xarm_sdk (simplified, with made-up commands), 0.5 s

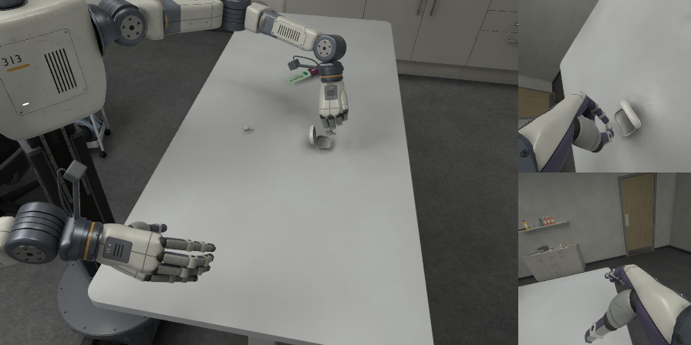R 619 17 195, -4 79 -61, 96 20 20, 96, tips 15 -12 123, 21 106 124, 4 106 125, -13 107 122, -28 104 102. L 465 605 64, 5 28 -96, -63 75 18, 5, tips 15 -33 124, 16 -60 124, 7 -45 63, -10 -43 56, -22 -41 51. Base. Camera 1022 -173 745, -55 49 -68, 67 75 1
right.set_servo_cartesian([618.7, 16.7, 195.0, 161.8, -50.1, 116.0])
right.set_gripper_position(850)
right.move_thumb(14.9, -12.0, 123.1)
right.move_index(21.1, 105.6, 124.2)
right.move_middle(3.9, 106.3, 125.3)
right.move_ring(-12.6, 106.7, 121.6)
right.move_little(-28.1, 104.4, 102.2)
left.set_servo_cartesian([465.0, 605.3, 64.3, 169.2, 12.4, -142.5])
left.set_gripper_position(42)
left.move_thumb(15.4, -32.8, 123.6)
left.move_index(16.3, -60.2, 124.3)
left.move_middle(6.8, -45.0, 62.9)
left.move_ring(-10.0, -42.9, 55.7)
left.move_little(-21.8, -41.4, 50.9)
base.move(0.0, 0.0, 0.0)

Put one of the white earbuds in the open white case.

right.set_servo_cartesian([619.0, 16.7, 194.9, 161.8, -50.1, 116.0])
left.set_servo_cartesian([458.1, 610.0, 62.4, 168.8, 11.9, -141.3])
left.set_gripper_position(0)
left.move_thumb(16.0, -40.5, 121.1)
left.move_index(17.3, -52.4, 121.9)
left.move_middle(6.8, -44.3, 62.9)
left.move_ring(-10.1, -43.2, 55.5)
left.move_little(-21.1, -40.6, 51.5)
